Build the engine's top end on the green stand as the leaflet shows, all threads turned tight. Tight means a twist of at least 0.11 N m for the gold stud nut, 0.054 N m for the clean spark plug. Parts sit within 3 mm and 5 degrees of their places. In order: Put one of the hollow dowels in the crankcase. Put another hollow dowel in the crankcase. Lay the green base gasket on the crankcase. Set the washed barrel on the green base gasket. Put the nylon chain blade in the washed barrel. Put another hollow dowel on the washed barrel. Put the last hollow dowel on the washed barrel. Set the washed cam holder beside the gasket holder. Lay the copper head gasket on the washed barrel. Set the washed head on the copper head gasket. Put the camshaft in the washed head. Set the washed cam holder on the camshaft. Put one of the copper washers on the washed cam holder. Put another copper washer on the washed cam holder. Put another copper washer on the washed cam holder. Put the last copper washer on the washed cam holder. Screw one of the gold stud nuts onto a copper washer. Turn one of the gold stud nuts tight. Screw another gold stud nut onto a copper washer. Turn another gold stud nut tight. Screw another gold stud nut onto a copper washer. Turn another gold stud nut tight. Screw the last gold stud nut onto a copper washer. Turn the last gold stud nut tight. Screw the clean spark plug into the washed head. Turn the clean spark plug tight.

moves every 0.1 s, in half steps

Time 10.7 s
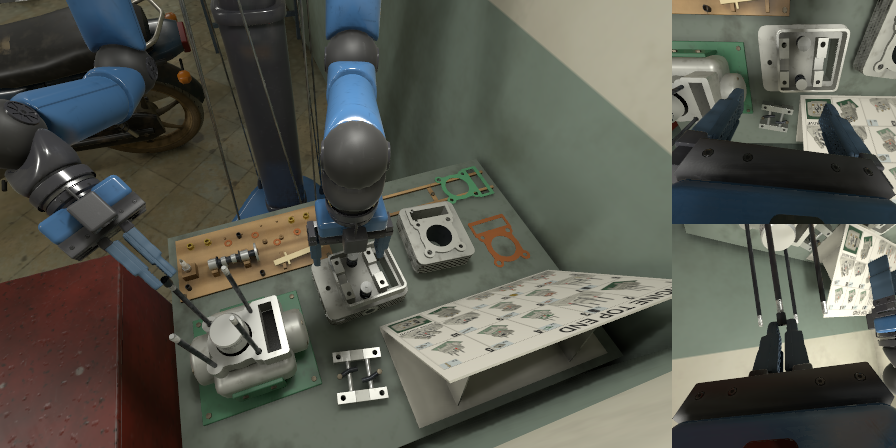C557 R444598290565557450560501580010e400593393 L502626314500600500599500514094e504586391

hold
R500506500
R500500500
R500494500
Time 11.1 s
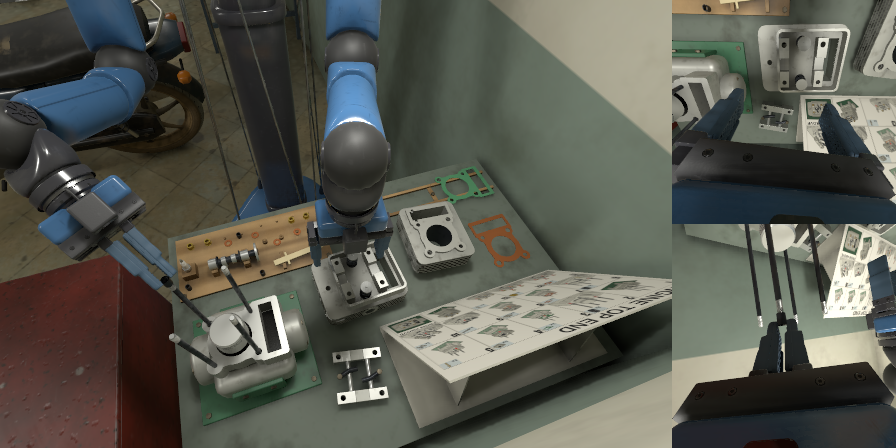C557 R444598290565558451560500580010e400593393 L502626314500600500599500514094e504586391

R499486502
R499482502
R499480502
hold
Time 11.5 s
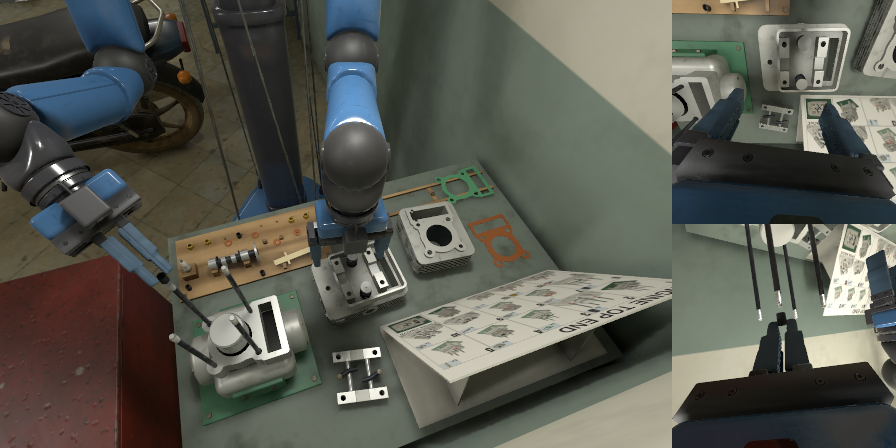C557 R443595290565558451560500580010e400592392 L502626314500600500599500514094e504586391

hold
hold
hold
hold
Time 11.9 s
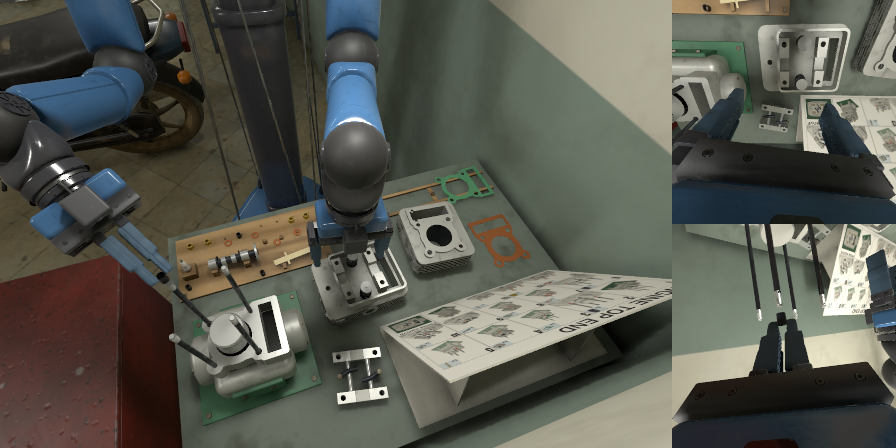C557 R443595290565558451560500580010e400592392 L502626313500600500599500514094e504586391

R500506500
R500512500
R500512500
R500510500
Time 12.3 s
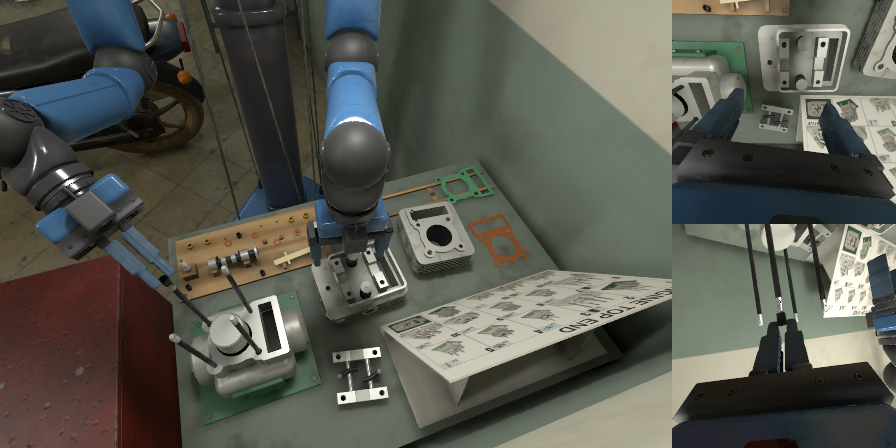C557 R443598290565558451560500580010e400592393 L502626314500600500599500514094e504586391

R500510500
R500508500
R500504500
hold
hold
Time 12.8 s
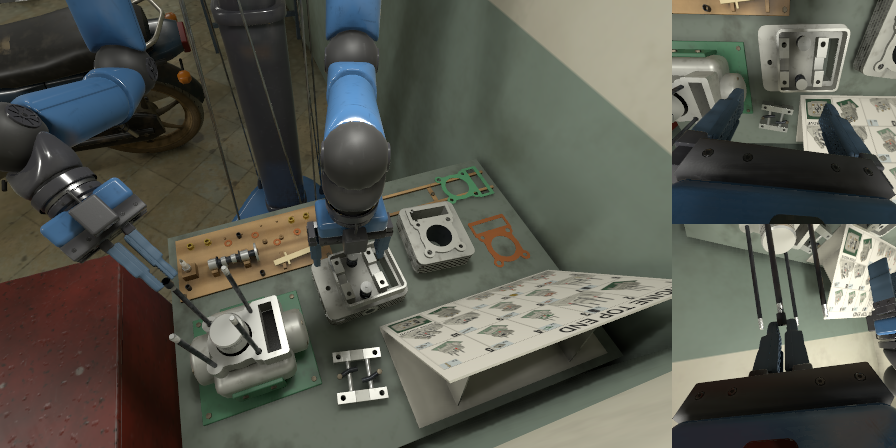C557 R444599290565558451560500580010e400593393 L502626314500600500599500514094e504586391

R500516500
R500534500
R500552500
R500564500
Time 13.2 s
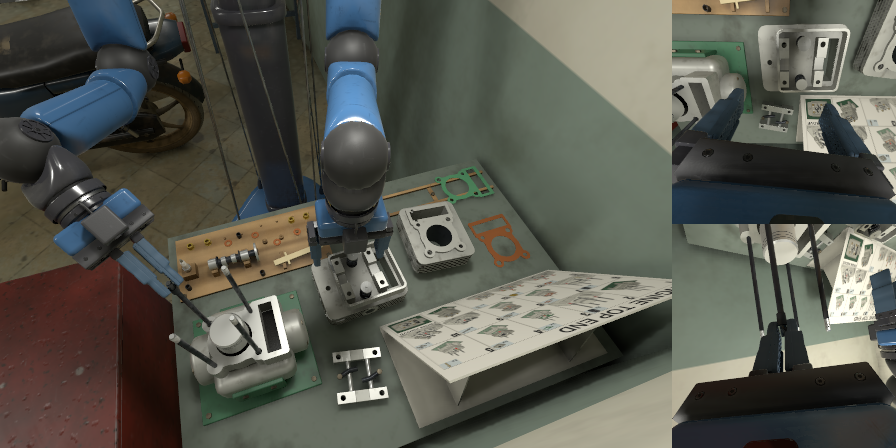C557 R444606290565558451560500580010e400593395 L502626314500600500599500514094e504586391

R500568500
R500568500
R500568500
R500568500
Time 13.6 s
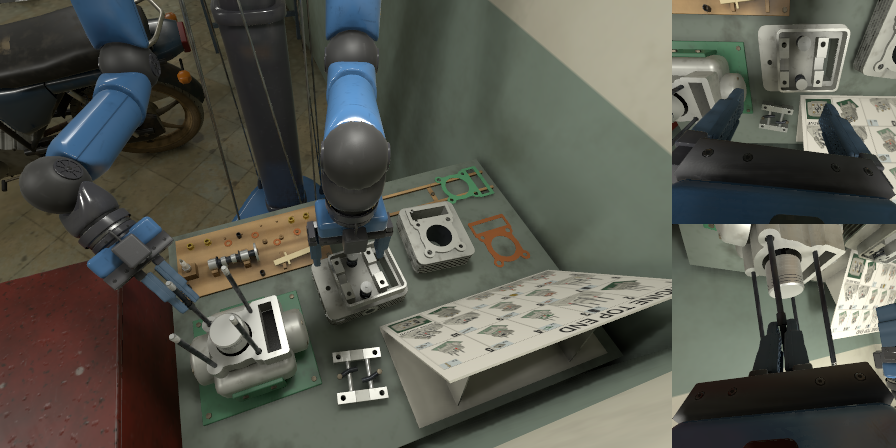C557 R444621290565558451560500580010e400594398 L502626314500600500599500514094e504586391

R499568502
R499566502
R498556499
R498544499
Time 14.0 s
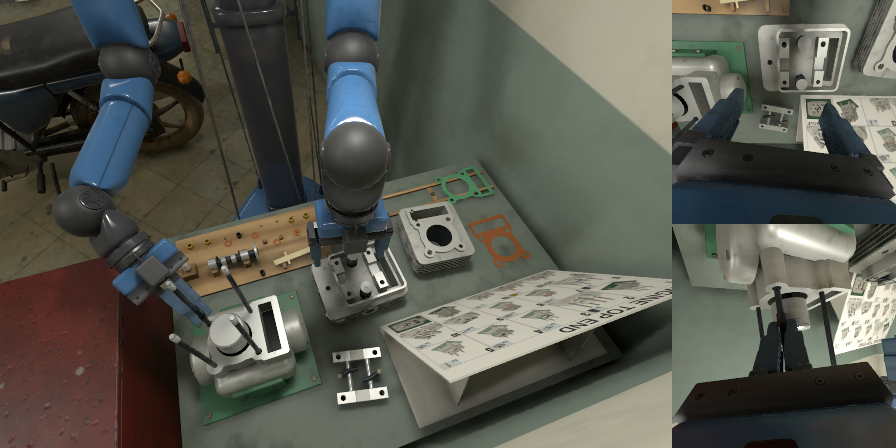C557 R444636290565558451560500580010e400594398 L502626314500600500599500514094e504586391

R499534502
R500526500
R503516499501494503500
R504508500502488501500
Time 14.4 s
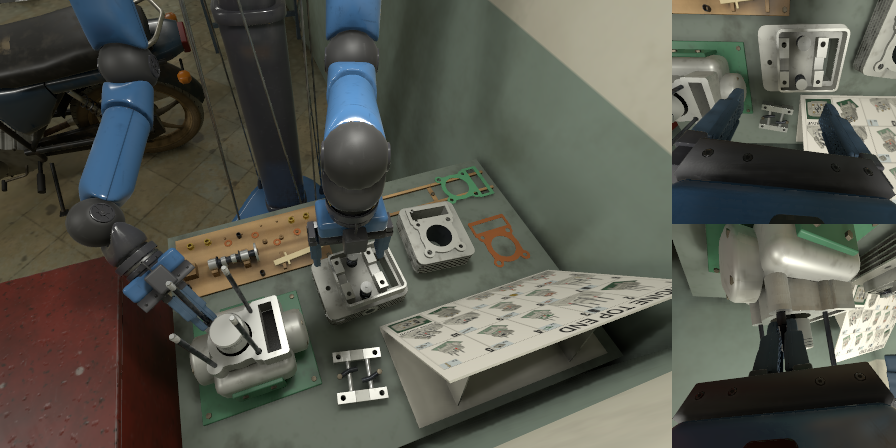C557 R444642290566558452559500581010e400593396 L502626314500600500599500514094e504586391

R502502501500504500500
R501502503500520500500
R498502506500504500500
R496500505500484500500
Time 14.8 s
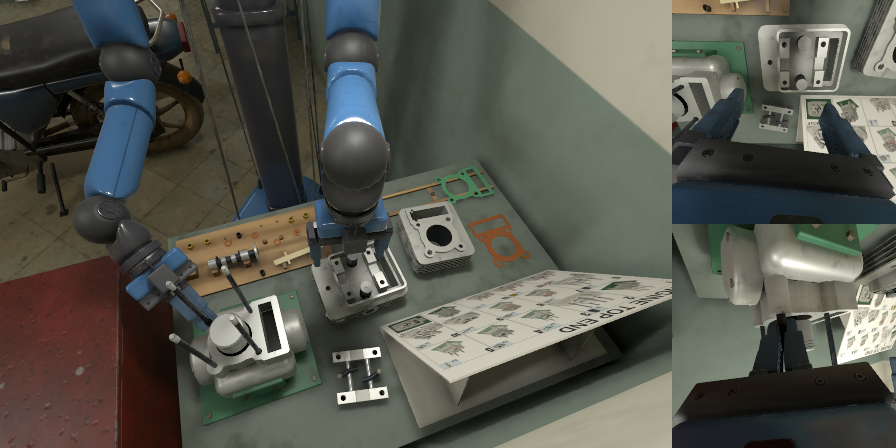C557 R444642290564558450562501579010e400594398 L502626314500600500599500514094e504586391

R494500500502496501500
R495502496500516500500
R500502496500504500500
R503502497500484500500
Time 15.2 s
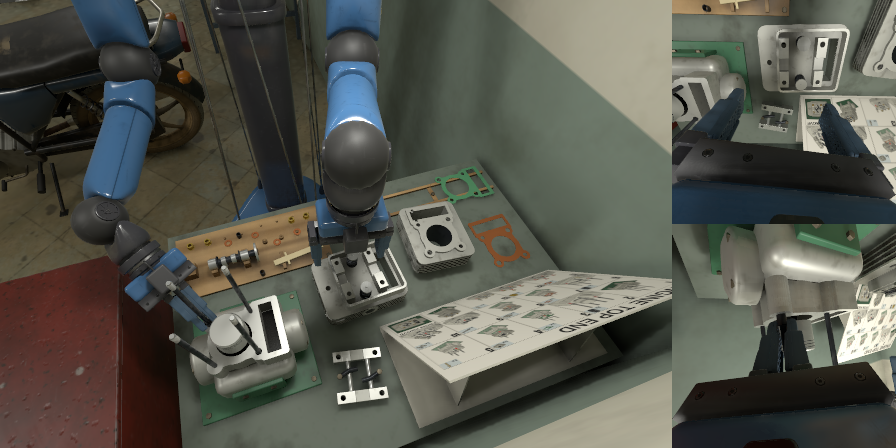C557 R444642290564558449563500578010e400593397 L502626314500600500599500515094e504586391

R501504498500498500500
R498504499499518502500
R499506502499504502500
R499506502500482500500
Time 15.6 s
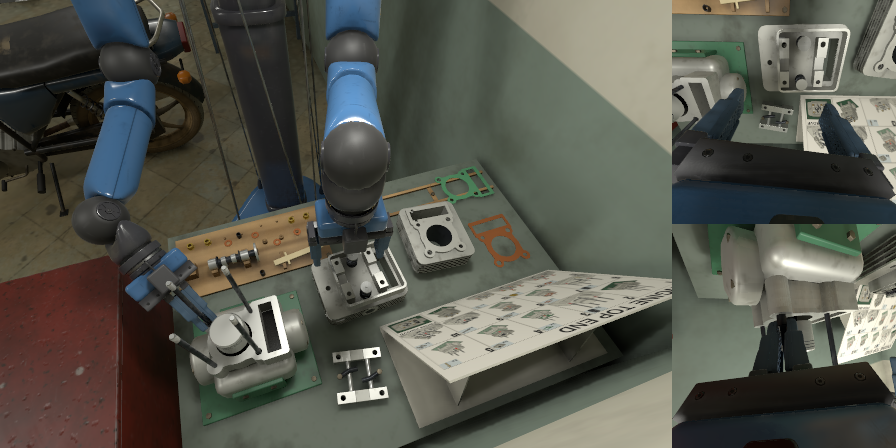C557 R444643290564558450562501579010e400593397 L502626314500600500599500514094e504586391

R499508502502490501500
R498508499502506501500
R498508499500508500500
hold
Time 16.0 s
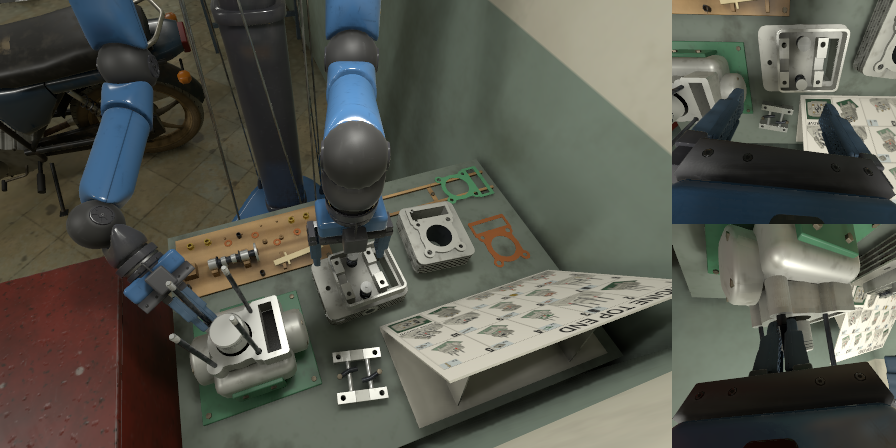C557 R444643290566557452559500580010e400593396 L502626314500600500599500514094e504586391

R500508500501502503500
hold
hold
R498512499502508501500
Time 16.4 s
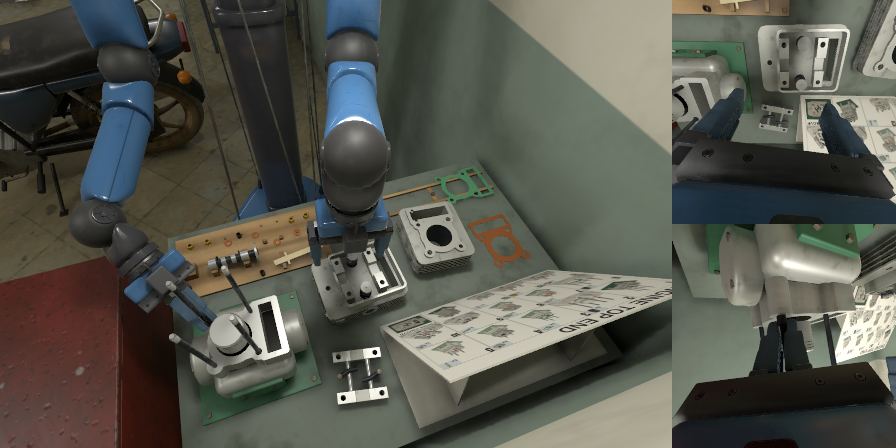C557 R444643290565558451560500580010e400593397 L502626314500600500599500514094e504586391

R498516499502512501500
R499518502501496503500
R501520503501480503500
R499520502504490502500
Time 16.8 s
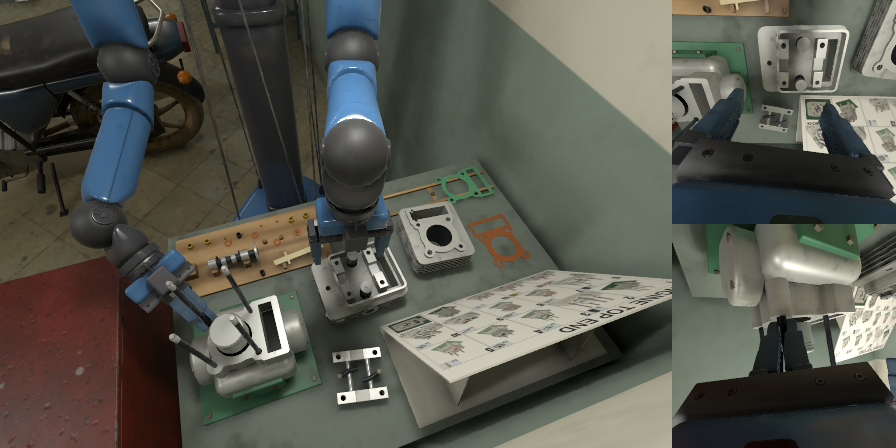C557 R444643290567557452558501582010e400593395 L502626314500600500599500514094e504586391

R498522499504508502500
R498520499503516503500
R498516499503516503500
R500508500503504503500
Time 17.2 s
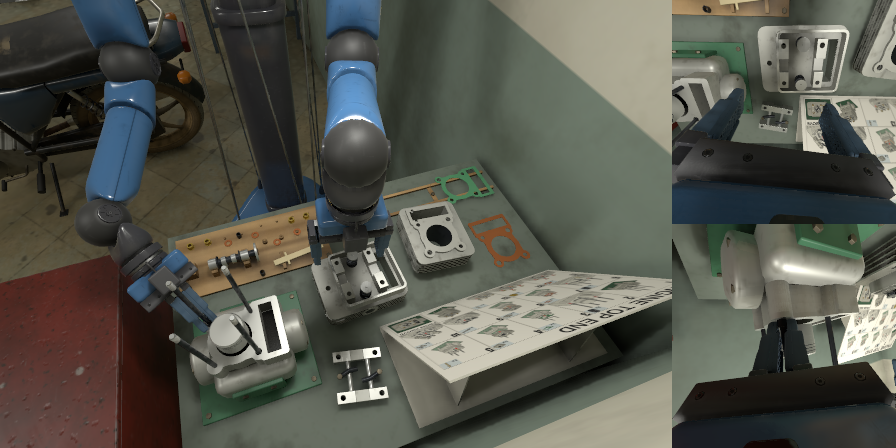C557 R444644290563557447564500577010e400594398 L502626314500600500599500515094e504586391

R499500502503490503500
R499498502
hold
R500498500498500499500
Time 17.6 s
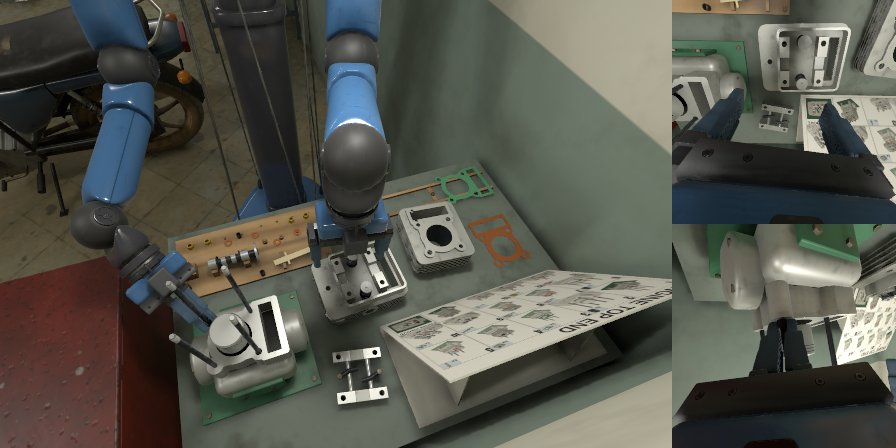C557 R444644290565559451560500580010e400593397 L502626313500600500599500514094e504586391

hold
hold
R500498500500500500510
R499498502500500500507
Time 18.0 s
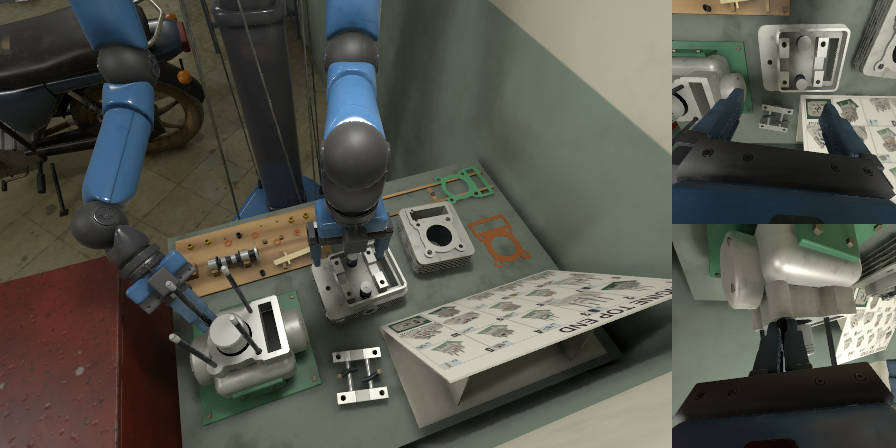C557 R444644290565558451560500580010e400593397 L502626313500600500599500514094e504586391

hold
hold
hold
R500500500
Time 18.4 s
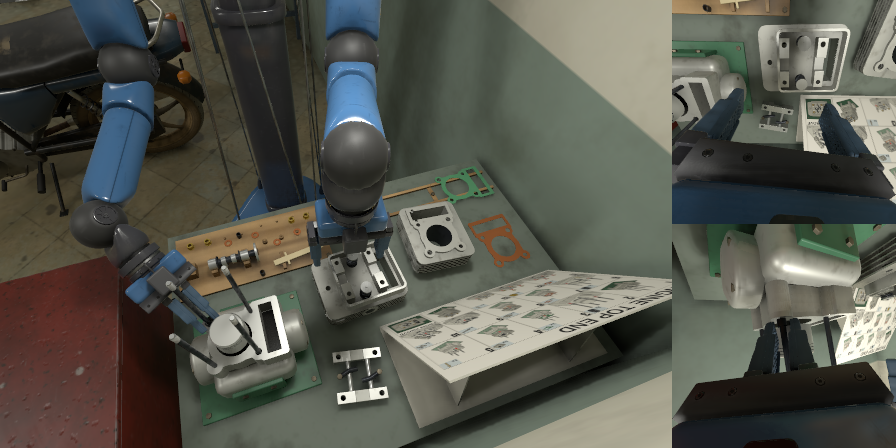C557 R443644290565558451560500580017e400593397 L502626314500600500599500514094e504586391

hold
hold
hold
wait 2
R490490509 L490506503497504503460
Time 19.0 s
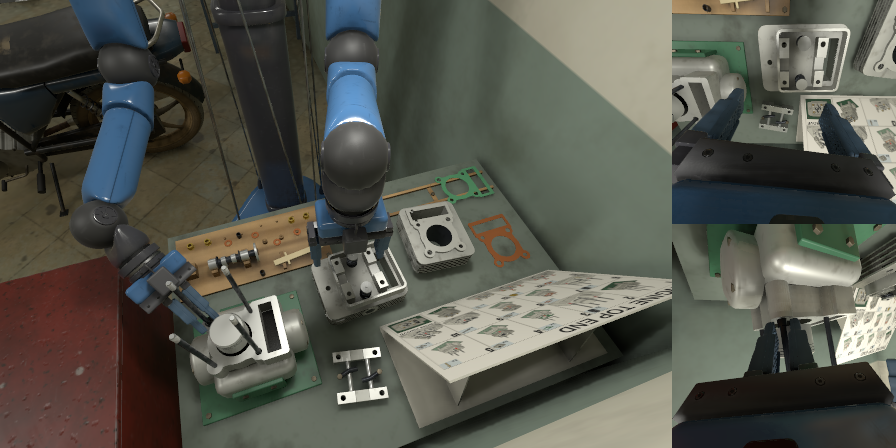C557 R444644290565558451560500580017e400593397 L502626314500600500599500514094e504586391

R478480517 L479514504491510505460
R467470528503502503500 L462524508486516507460
R462460536505506504500 L447532513483522510500
R460454544511512509500 L439538516480526513500
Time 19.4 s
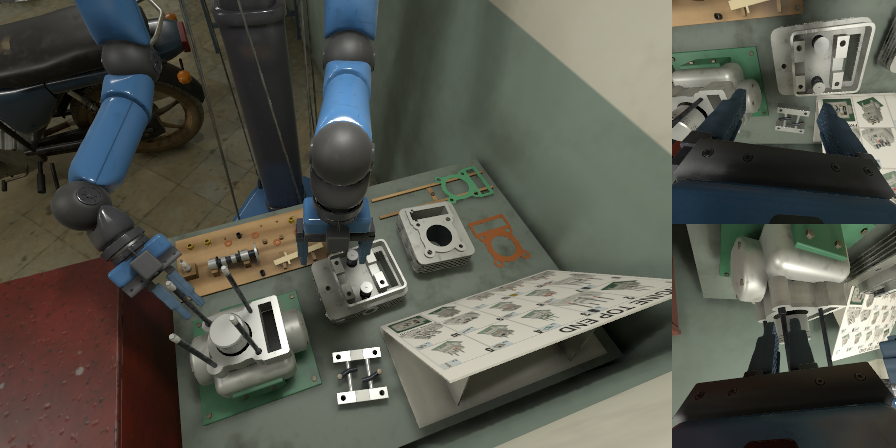C557 R437637295563560451562500578017e399595404 L494631315494599491600506502081e503589398

R463452548517516516500 L439538518477528514460
R464448552520518519500 L439538518477528514460
R464444557522520520500 L438536520477526514468
R461444558522522520500 L437534522478526513500
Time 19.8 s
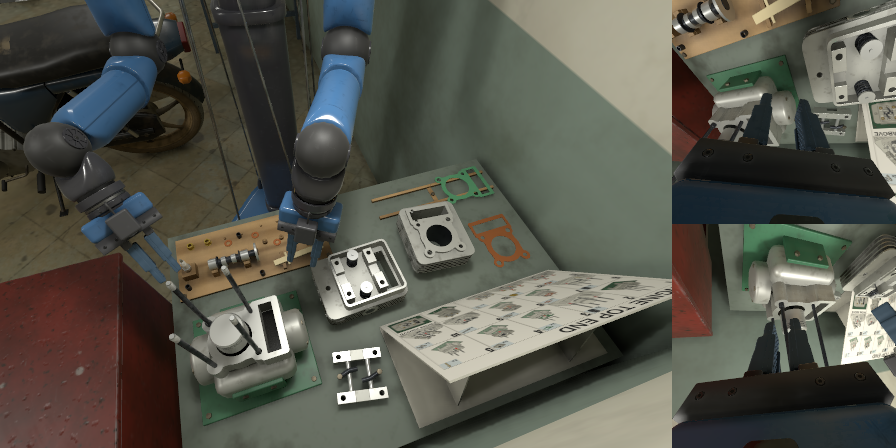C557 R429627305549573452571498570017e398595413 L482639319482596479597514482031e502593411

R460444557524522521500 L436532526478526513500
R460444557524520521500 L436530530477526514500
R463446554521520517500 L435528532475526514500
R475460541516516513500 L435526532474526511500
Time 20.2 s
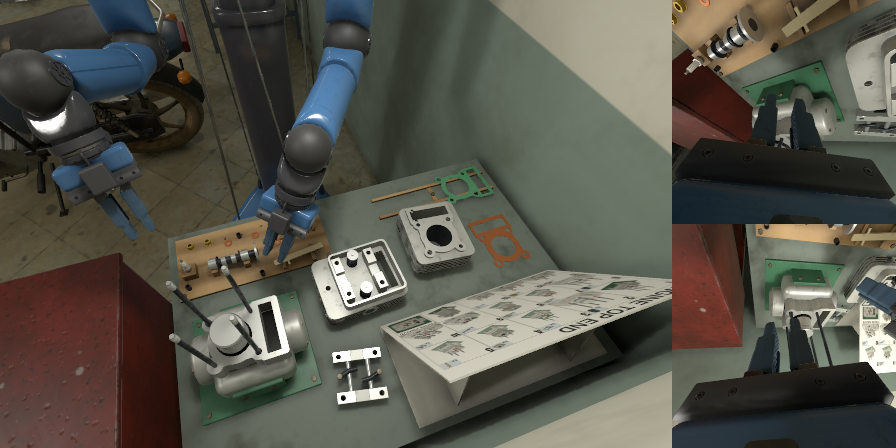C557 R419613320528587460583499556017e398595416 L465647325466588466589518457021e504595423

R483474526511510509500 L438522535474524511500
R493488512507504505500 L439522540473524513500
L436522545473524513500
R500500500 L438522551474522511500
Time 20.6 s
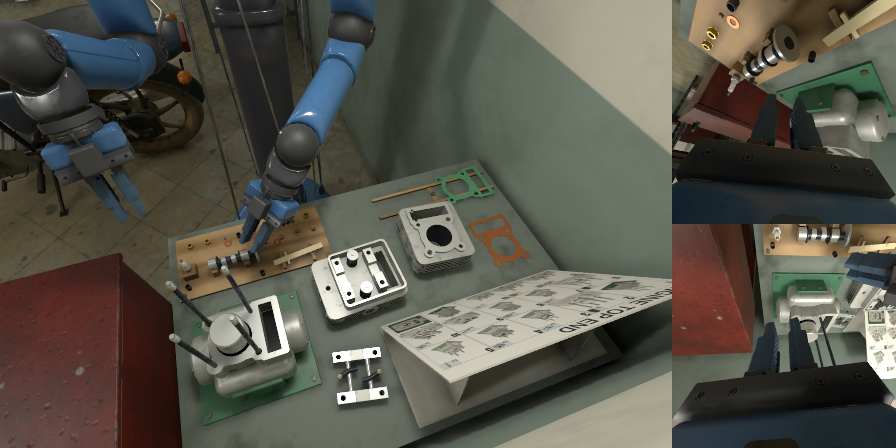C557 R417610323522590464586500552017e398595414 L451652334452576457578514438021e506595434

L441522554472522510500
L447526562470520509500
L456532566473518508500
L472528553481514505500
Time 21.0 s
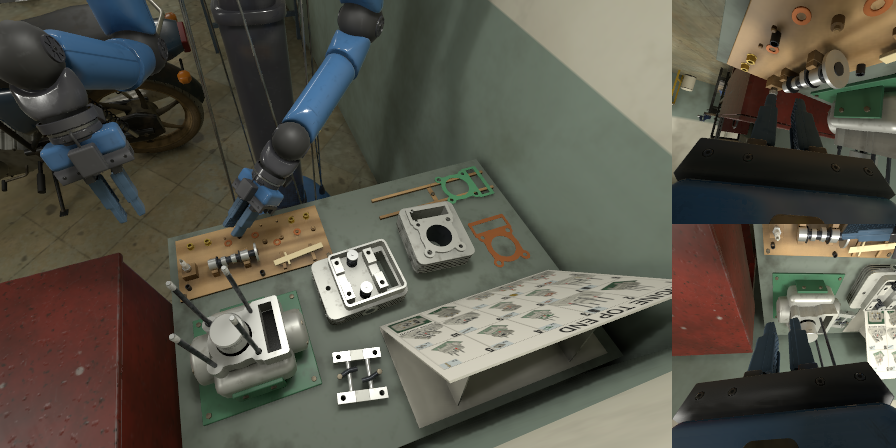C557 R417610323522591464586500552017e398595414 L439658347440562450567504426021e512594442

L486522535487508501500
L492512519493504501500
hold
hold
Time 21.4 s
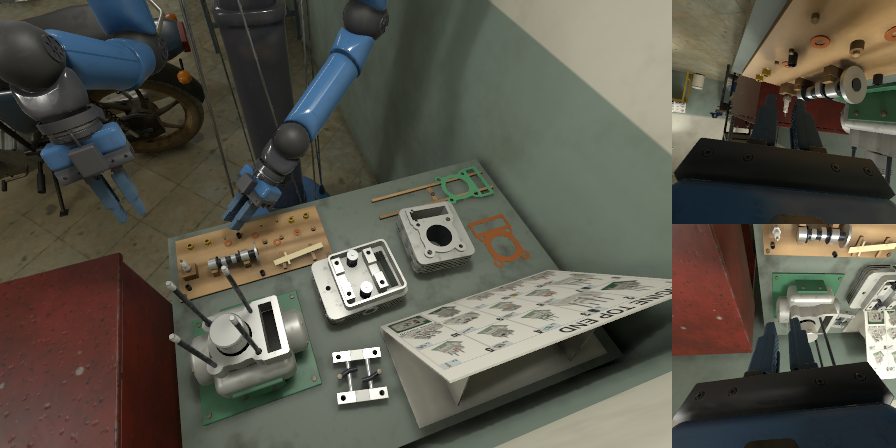C557 R417610323522591464586500552017e398595414 L437661352438558448564500423021e514594443

hold
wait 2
L499498502
hold
hold
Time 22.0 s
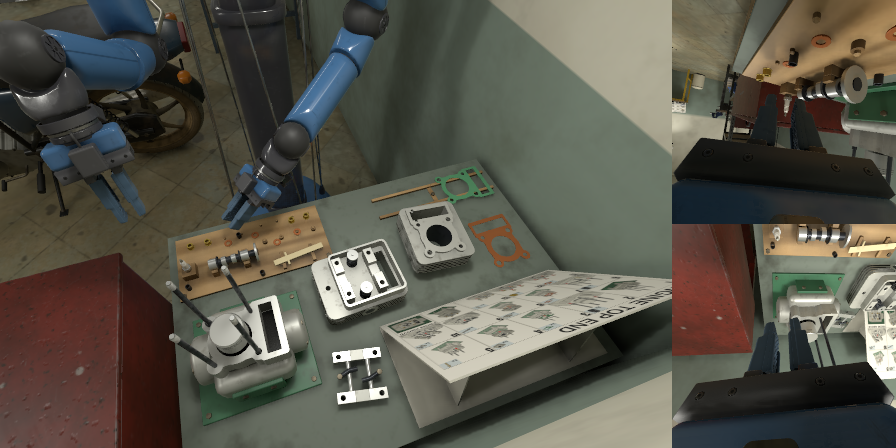C557 R417610323522591464586500552017e398595414 L437661352438559448564500423021e514594443

hold
L502514501
L504530500
L504538500
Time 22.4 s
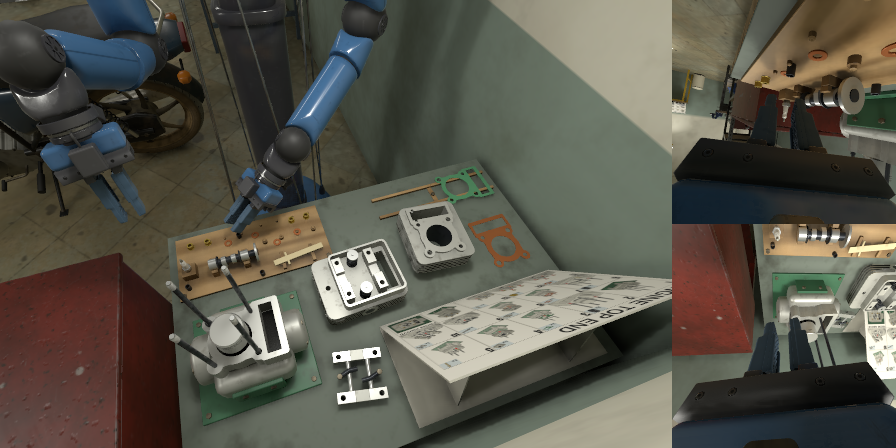C557 R417610323522591464586500552017e398595414 L438665352437559448564500423021e513594442

L502538501
L502532501
L502522501
L500510500
